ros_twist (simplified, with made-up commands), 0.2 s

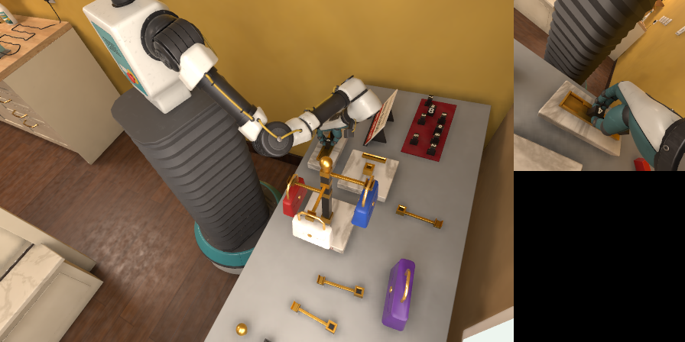R 314 -391 62, -1 4 -100, -35 93 4, 11, tips 15 33 124, 24 59 125, 6 60 125, -10 43 56, -22 42 51. Base. Camera -252 -881 930, 28 54 -79, 73 -65 -19

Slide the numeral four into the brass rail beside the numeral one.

twist: {linear: {x: 0.064, y: 0.022, z: 0.004}, angular: {x: 0.00, y: 0.00, z: 0.00}}
gripper: {position: 0.000}
thumb: {thumb_x: 0.000, thumb_y: 0.000, thumb_z: 0.000}
index: {index_x: 0.000, index_y: 0.000, index_z: 0.000}
middle: {middle_x: 0.000, middle_y: 0.000, middle_z: 0.000}
ring: {ring_x: 0.000, ring_y: 0.000, ring_z: 0.000}
little: {little_x: 0.000, little_y: 0.000, little_z: 0.000}
cmd_vel: {linear: {x: 0.000, y: 0.000}, angular: {z: 0.00}}
